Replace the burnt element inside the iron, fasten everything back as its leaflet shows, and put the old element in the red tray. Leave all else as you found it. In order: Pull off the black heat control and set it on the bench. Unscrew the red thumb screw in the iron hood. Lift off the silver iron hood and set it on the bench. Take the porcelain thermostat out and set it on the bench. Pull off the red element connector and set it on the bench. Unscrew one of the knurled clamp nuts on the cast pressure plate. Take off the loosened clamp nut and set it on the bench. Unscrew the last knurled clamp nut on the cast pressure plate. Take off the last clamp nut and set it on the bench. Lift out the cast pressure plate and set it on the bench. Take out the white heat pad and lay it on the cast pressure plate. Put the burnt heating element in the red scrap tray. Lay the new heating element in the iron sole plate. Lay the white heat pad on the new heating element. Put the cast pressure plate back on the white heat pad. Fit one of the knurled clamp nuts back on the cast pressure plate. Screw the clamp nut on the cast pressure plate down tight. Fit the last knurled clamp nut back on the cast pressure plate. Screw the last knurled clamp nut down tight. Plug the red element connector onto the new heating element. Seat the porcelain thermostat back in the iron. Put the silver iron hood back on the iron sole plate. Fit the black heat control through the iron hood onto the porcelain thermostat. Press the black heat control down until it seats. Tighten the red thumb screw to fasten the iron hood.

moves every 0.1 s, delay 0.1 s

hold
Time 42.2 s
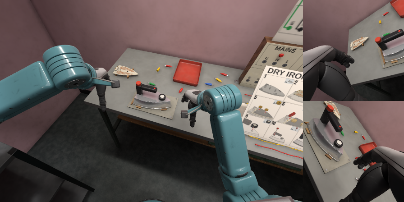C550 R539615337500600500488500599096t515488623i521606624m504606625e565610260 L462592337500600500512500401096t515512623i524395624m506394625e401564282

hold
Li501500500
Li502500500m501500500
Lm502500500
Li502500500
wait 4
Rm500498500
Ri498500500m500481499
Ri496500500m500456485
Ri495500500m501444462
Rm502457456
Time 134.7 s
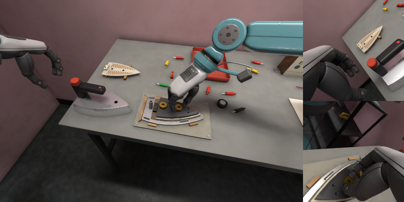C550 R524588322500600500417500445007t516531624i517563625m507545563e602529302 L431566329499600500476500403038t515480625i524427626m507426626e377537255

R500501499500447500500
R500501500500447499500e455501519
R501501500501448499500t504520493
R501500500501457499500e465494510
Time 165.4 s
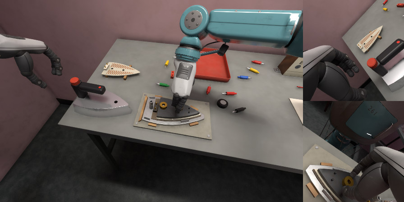C550 R524586322500600500455500411013t516527624i515566626m507544563e588529309 L431565329500600500476500403038t515480625i524427626m507426626e376537254

R500499500500557501500i500502500m500500504e545491475
R500499500500556501500t499499500m500499506
R500499499500551501500m500501507e531485476
R500500499500547501500m500500506e520474479
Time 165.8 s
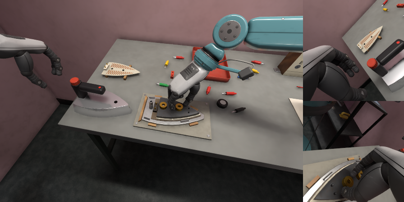C550 R524586322501600500402501479015t516526624i515569626m507543568e608523297 L431565329500600500476500403038t515480625i524427626m507426626e376537255

R500500500500542501500m500500502
R500499500500536501500m499500502
R500500499500532501500m499500502
R499500498500530500500e501490496
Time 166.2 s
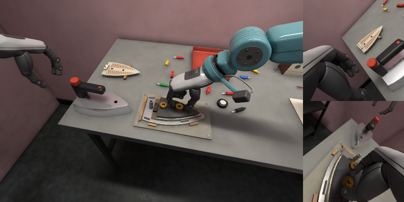C550 R525586322500600500406500534016t516525624i515569626m506543572e610511292 L431565329500600500476500403038t515480625i524427626m507426626e376537255

R499500498500533500500m500500502e505510501
R500500501500538500500m500500502e503525507 Le500500500
R500500502500541500500e495527513
R500499502501547501500
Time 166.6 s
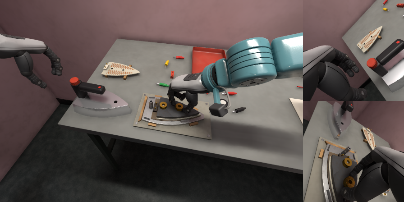C550 R524586321501600499435501576015t515525624i515569626m506543574e611519295 L431565329500600500476500403038t515480625i524427626m507426626e376537255

R499499501501553500500
R499499501501556500500
R499500500500557500500e444492527
R500501500500557500500e443491522
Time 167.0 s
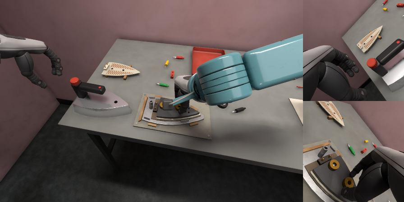C550 R524586322499600500509500600015t515525624i515569626m506543574e593519305 L431565329499600500476500403038t515480625i524427626m507426626e376537255

R500500500500557499500e444490516
R500501499499556498500e444478507
R500500499499556498500e447472500
R500499500500552499500e460481498
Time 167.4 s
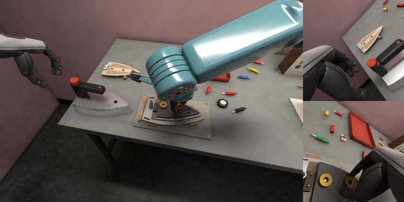C550 R524586322500600500579500562015t515525624i515569626m506543574e571511308 L431565329499600500476500403038t515480625i524427626m507426626e377537255

R500499500500546500500
R500500500500537500500e477488496 Le500500500
R500500500500521500500
Re492491496
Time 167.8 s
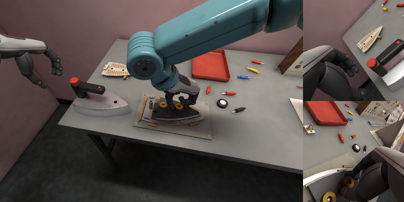C550 R524586322500600500599500514015t515525624i515569626m506543574e562507307 L431565329500600500476500403038t515480625i524427626m507426626e377537255

hold
R500501500
Rt500501500i500497499
Rt500505500i500493499
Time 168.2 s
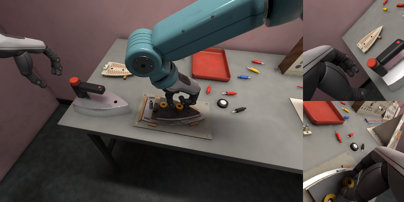C550 R524586321500600500599500513015t515526624i516568626m506543574e561506306 L431565328500600500476500403038t515480625i524427626m507426626e376537254

R500502500
R500503500
Rt500504500i500501500
R499501500500498500500t500504499i501496499
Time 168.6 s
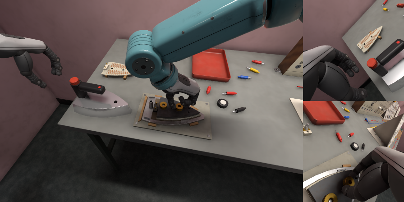C550 R524586321500600500599500513009t516529625i515565625m506543574e561506307 L431565328500600500476500403038t515480625i524427626m507426626e376537254

R499500500500496500500t500509497i501489497m500500497
R500500500500481500500t501514496i502483495
R500500500500461500500m500500497
R500500500500448500500m500500497e521488494
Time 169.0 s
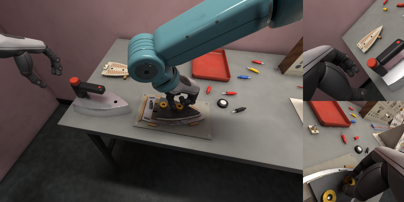C550 R524586321500600500591500541007t516531624i515563625m506543571e564504306 L431565328500600500476500403038t515480625i524427626m507426626e376537254

R500500500500444500500t501514496m500500497
R500500500500444500500m500500497e537489491
R500500500500444500500m500500497
R500500500500444500500e551500487
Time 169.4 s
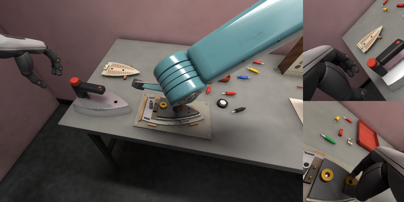C550 R524587322500600500532500595007t516531624i515563625m506543568e578501303 L431565329500600500476500403038t515480625i524427626m507426626e376537255

R500500500500444500500m500500497
R500500500500444500500e559518482
R500500500500444500500m500500497
R500500500500451500500
